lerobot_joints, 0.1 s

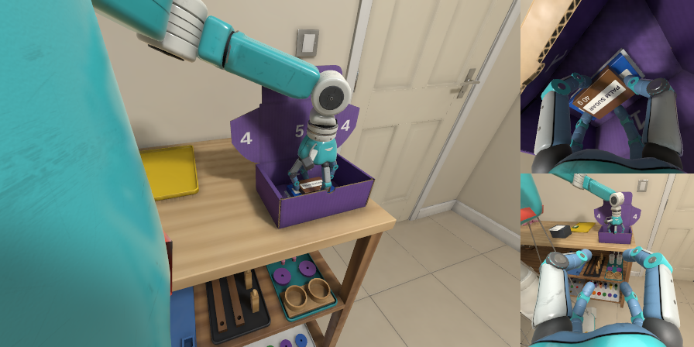R joints 0 40 -8 113 115 -66 63, 343 -183 206, 10 98 -15, 68 -18 -71, 60, tips 0 -37 123, 36 0 123, 0 36 123, -37 0 123. L joints 51 61 -70 89 71 -72 28, 463 376 45, 3 8 -100, -97 23 -1, 64, tips 0 38 123, 37 0 123, 0 -40 123, -24 0 120. Torso joints 581. Base. Head 57 31. Camera 124 75 338, 46 72 -52, 84 -54 0
{"right_j1.pos": -0.1, "right_j2.pos": 40.1, "right_j3.pos": -8.5, "right_j4.pos": 113.5, "right_j5.pos": 115.3, "right_j6.pos": -65.6, "right_j7.pos": 63.4, "right_grip.pos": 47, "right_thumb_x.pos": 0.0, "right_thumb_y.pos": -36.7, "right_thumb_z.pos": 123.3, "right_index_x.pos": 36.3, "right_index_y.pos": 0.0, "right_index_z.pos": 123.1, "right_middle_x.pos": 0.0, "right_middle_y.pos": 36.4, "right_middle_z.pos": 123.1, "right_ring_x.pos": -36.5, "right_ring_y.pos": 0.0, "right_ring_z.pos": 123.0, "left_j1.pos": 51.1, "left_j2.pos": 60.6, "left_j3.pos": -70.2, "left_j4.pos": 89.2, "left_j5.pos": 71.3, "left_j6.pos": -71.7, "left_j7.pos": 27.8, "left_grip.pos": 51, "left_thumb_x.pos": 0.0, "left_thumb_y.pos": 38.1, "left_thumb_z.pos": 123.2, "left_index_x.pos": 36.5, "left_index_y.pos": 0.0, "left_index_z.pos": 122.8, "left_middle_x.pos": 0.0, "left_middle_y.pos": -39.7, "left_middle_z.pos": 123.1, "left_ring_x.pos": -23.5, "left_ring_y.pos": 0.0, "left_ring_z.pos": 120.1, "t1.pos": 581.1, "forward.pos": 0.0, "left.pos": 0.0, "turn_left.pos": 0.0, "pan.pos": 57.4, "tilt.pos": 31.5}

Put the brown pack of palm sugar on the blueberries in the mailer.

{"right_j1.pos": -0.1, "right_j2.pos": 40.1, "right_j3.pos": -8.5, "right_j4.pos": 113.5, "right_j5.pos": 115.3, "right_j6.pos": -65.6, "right_j7.pos": 63.5, "right_grip.pos": 48, "right_thumb_x.pos": 0.0, "right_thumb_y.pos": -37.0, "right_thumb_z.pos": 123.3, "right_index_x.pos": 36.6, "right_index_y.pos": 0.0, "right_index_z.pos": 123.2, "right_middle_x.pos": 0.0, "right_middle_y.pos": 36.8, "right_middle_z.pos": 123.1, "right_ring_x.pos": -36.3, "right_ring_y.pos": 0.0, "right_ring_z.pos": 123.1, "left_j1.pos": 51.2, "left_j2.pos": 60.4, "left_j3.pos": -70.2, "left_j4.pos": 89.0, "left_j5.pos": 71.2, "left_j6.pos": -71.8, "left_j7.pos": 27.8, "left_grip.pos": 30, "left_thumb_x.pos": 0.0, "left_thumb_y.pos": 26.7, "left_thumb_z.pos": 120.4, "left_index_x.pos": 24.6, "left_index_y.pos": -1.0, "left_index_z.pos": 120.9, "left_middle_x.pos": -1.0, "left_middle_y.pos": -23.7, "left_middle_z.pos": 120.1, "left_ring_x.pos": -21.1, "left_ring_y.pos": -1.0, "left_ring_z.pos": 119.2, "t1.pos": 581.0, "forward.pos": -0.1, "left.pos": 0.0, "turn_left.pos": 0.0, "pan.pos": 57.2, "tilt.pos": 31.5}
